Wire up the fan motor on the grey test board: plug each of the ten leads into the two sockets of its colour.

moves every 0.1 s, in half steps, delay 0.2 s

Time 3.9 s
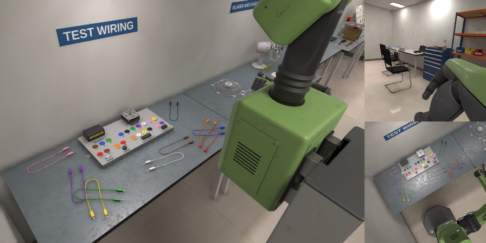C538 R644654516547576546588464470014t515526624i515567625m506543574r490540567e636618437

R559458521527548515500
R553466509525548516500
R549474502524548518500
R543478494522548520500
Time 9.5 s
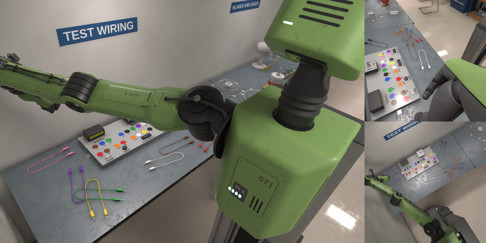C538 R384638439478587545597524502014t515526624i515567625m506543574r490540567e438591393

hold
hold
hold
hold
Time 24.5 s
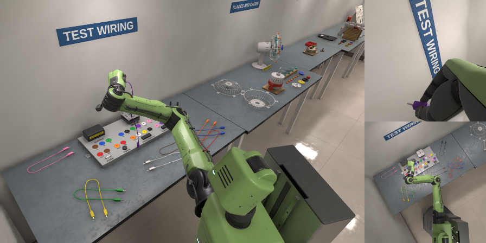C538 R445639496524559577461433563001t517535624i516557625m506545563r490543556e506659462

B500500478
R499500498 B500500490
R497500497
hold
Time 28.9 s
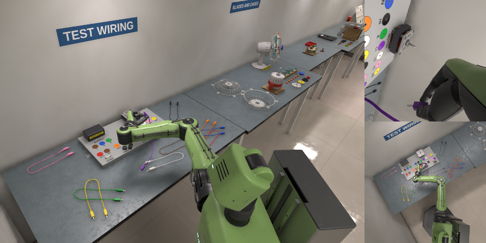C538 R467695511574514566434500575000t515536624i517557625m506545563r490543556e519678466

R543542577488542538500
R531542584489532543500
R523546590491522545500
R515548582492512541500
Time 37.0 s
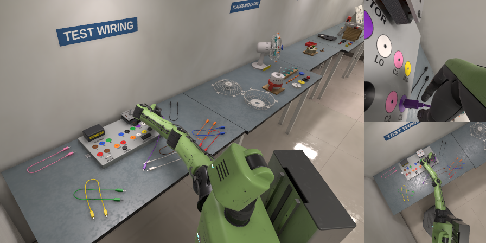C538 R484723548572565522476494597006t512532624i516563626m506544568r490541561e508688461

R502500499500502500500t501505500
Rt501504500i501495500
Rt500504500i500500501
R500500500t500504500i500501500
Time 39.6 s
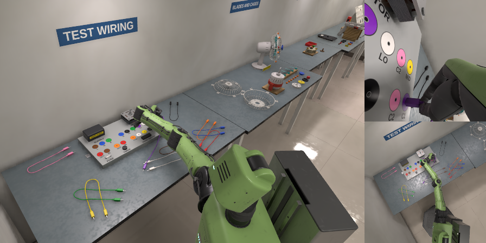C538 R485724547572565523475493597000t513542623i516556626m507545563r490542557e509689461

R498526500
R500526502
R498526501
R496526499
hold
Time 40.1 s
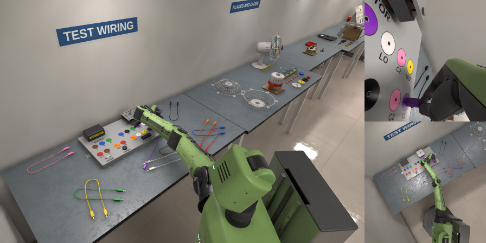C538 R485724547572565523475493597000t513542623i516556626m507545563r490542557e509689461

hold
R498512500498500500500t505520491i505473488
R498500501500502498500t504506496i503488494m500500503r500499503
R498498501t502490501i500505499m500497507r500500506
Rt502485501i499512499m500499506r500500507
Rt501485502i498513500r500499506
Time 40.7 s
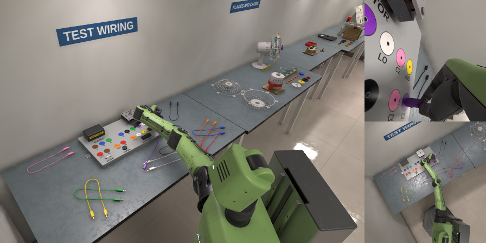C538 R485724548573565523476492597000t514541623i516555626m507545564r490542557e509688461

R497496497t500491501m500500502r500498504
R481480493500496502500t500497500i499503500m500500502
R464460487500494506500m500500502
R454436485505496514500t500501500i500499500m500500502
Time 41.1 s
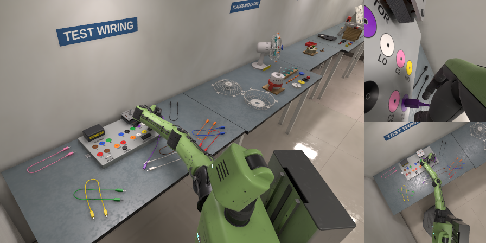C538 R484724547573565523476492597015t515526625i515568625m507544570r490541565e509688461

R454420485508498518500m500500502
R471444491505498514500m500500502
R490480498503498505500m499500502
R494492507508496502500
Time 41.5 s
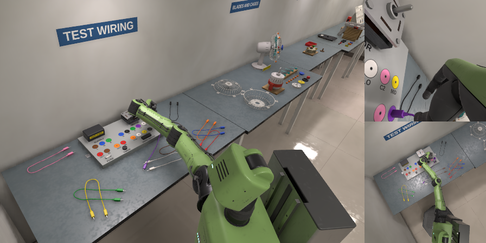C538 R475711545566570528474487596014t515526624i515568625m507543572r490540566e508685462

R488484514516492502500
R470468519530480503500
R450458520540468506500
R432462518539458510500
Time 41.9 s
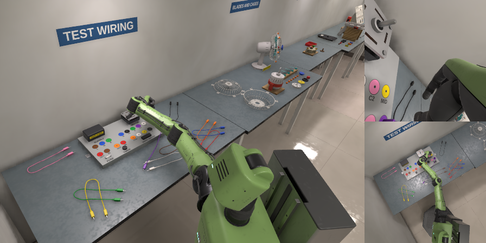C538 R473707546562570534471480594014t515527624i515568625m506543574r490540566e510683463

R419470511532452512500
R409478500523448514500
R407482491515446514500
R415488487509450513500
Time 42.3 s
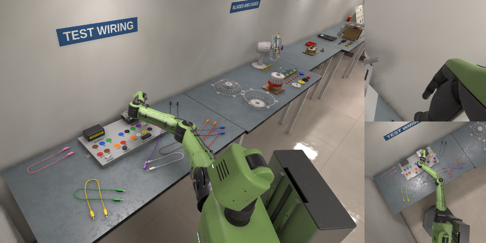C538 R458698551543559568448454572014t515527624i515568625m506543574r490540566e516679466

R424492481503454511500
R433498477498458510500
R442502475496462509500
R450506475494464507500e501464502
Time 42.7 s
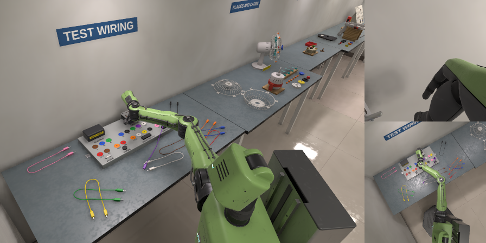C538 R438695549508556583431443545014t515527624i515568625m506543574r490540566e519673467

R456512471490466506500e500480502
R457516467486466505500e500498500
R461516466486466505500
R465516465486468505500
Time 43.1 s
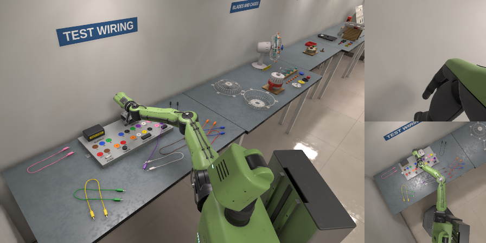C538 R426697543483559579424441528014t515527624i515568625m506543574r490540566e519669467

R469514459484468504500
R473512458483470502500
R478510457481470501500
R480510454481470501500
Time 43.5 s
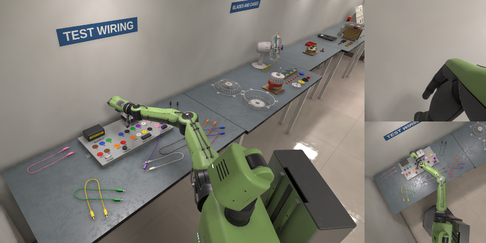C538 R417701534462566565421441514014t515527624i515568625m506543574r490540566e519669467

R483508453479470501500
R487504452477470501500
R492502449478472499500
R495500447478472499500
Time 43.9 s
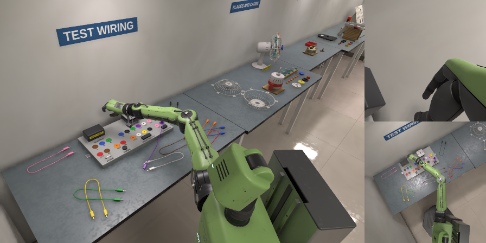C538 R412703523449574544419441505014t515527624i515568625m506543574r490540566e518666467

R499498444476472498500
R504498443474472498500
R507492438472470495500
R514488427467466492500
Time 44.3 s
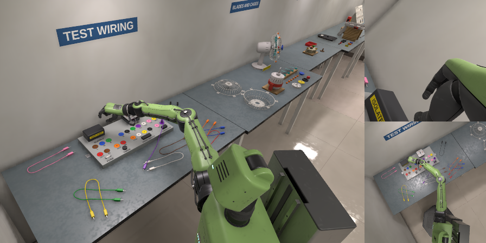C538 R410704510443580519418442497014t515527624i515568625m506543574r490540566e517664467

R518480418462462488500
R526478414458462486500
R530474411457464481500
R532472411456468477500
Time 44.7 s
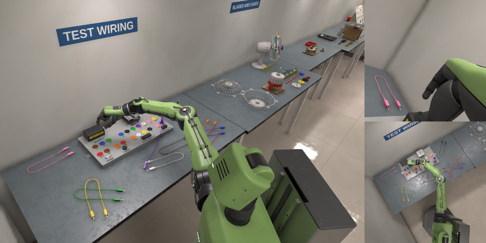C538 R413702493447583484417446490014t515527624i515568625m506543574r490540566e516661467

R533468409457472473500
R526470410458478469500
R517474414463482466500
R508482428471488468500
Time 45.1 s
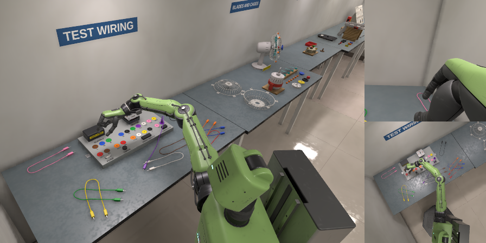C538 R420695473470579446411456486014t515527624i515568625m506543574r490540566e515657466

R501484445480496474500
R502490467489498487500
hold
R500504502498500500500
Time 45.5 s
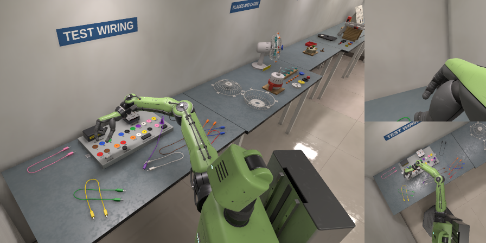C538 R423690456493569428404475486014t515527624i515568625m506543574r490540566e513652465

R497500503
hold
hold
hold
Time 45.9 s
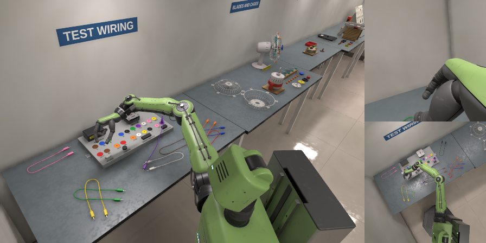C538 R423691455494567426404476486014t515527624i515568625m506543574r490540566e513653465

R500502500
R500502498
hold
hold
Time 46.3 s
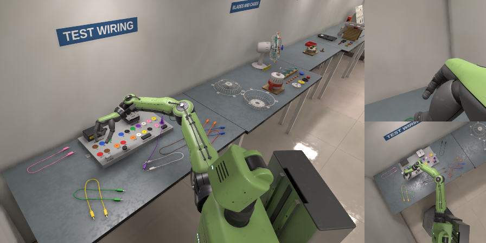C538 R423690455494567426404476486014t515527624i515568625m506543574r490540566e513653465

hold
B499500499
B490500489
B476501471
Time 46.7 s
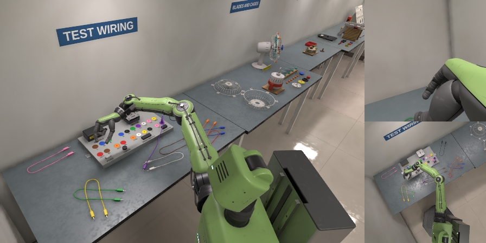C538 R423690455494567426404476486014t515527624i515568625m506543574r490540566e513653465

R509496504 B463502455
B457502450
B461502456
B473501469
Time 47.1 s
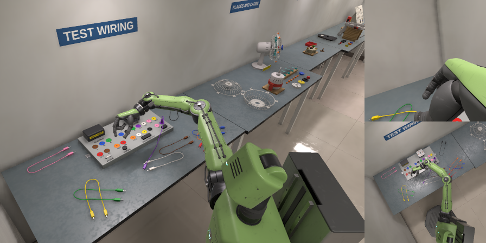C538 R447690469487567427403476495014t515527624i515568625m506543574r490540566e532653469

B489500488
R491504496
hold
hold
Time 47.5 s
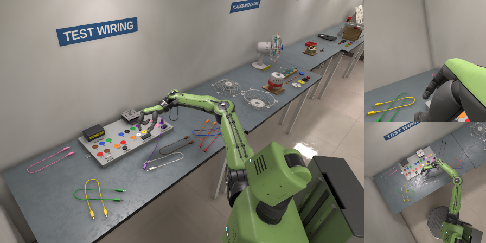C538 R467690478481567429403475503014t515527624i515568625m506543574r490540566e557653472

hold
hold
hold
hold
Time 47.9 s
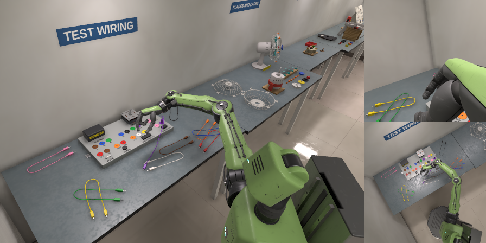C538 R466690477481567429403476502014t515527624i515568625m506543574r490540566e556653472

hold
R508522500497500495500
R516550502494502492500
R522580503493506488500
R526598504492508484500
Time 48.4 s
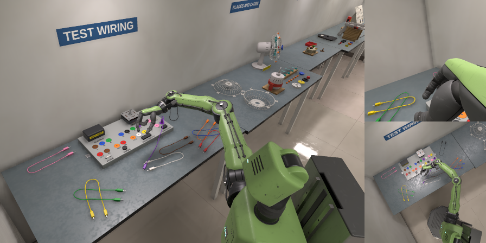C538 R467692477482567428403477503014t515527624i515568625m506543574r490540566e556654472

R522600501496512483500
R516592500500512484500
R509574498503512486500
R500554500506512491500
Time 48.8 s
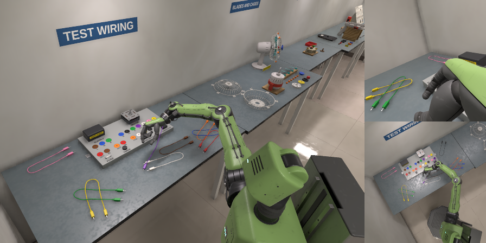C538 R472712478485565425401488510014t515527624i515568625m506543574r490540566e558661473

R496530499
hold
hold
R500498500500500500500
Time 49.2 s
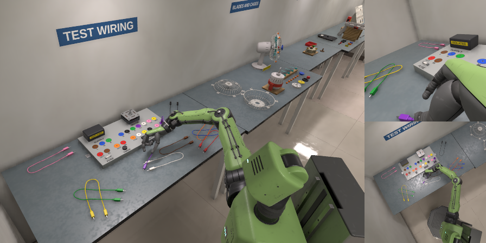C538 R473724478484568428402495517014t515527624i515568625m506543574r490540566e558664473

hold
hold
R498498500
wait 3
R496508483499500498500
R492520465500500494500
